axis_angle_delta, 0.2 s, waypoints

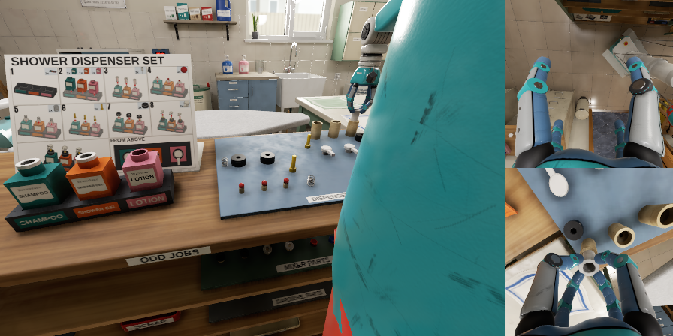R 183 -836 104, 0 0 -100, 86 -52 0, 25, tips 0 -20 122, 20 0 123, 0 19 122, -18 0 123. L 436 285 323, 0 0 -100, 0 -100 0, 126, tips 0 73 123, 73 0 123, 0 -73 123, -73 0 123. Base. Head -58 31. Camera 124 -76 279, 45 -73 -52, -85 -53 0

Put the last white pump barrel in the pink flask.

right position: 0.2 0.6 6.7; rotation: -0.15 0.73 -0.67 0.6; gripper: 1.1; thumb: 0.0 0.8 -0.3; index: -1.4 0.0 -0.6; middle: 0.0 -1.3 -0.6; ring: 1.5 0.0 -0.7
left position: 0.0 0.0 0.0
base: 0.0 0.0 0.0
head: 0.4 0.0
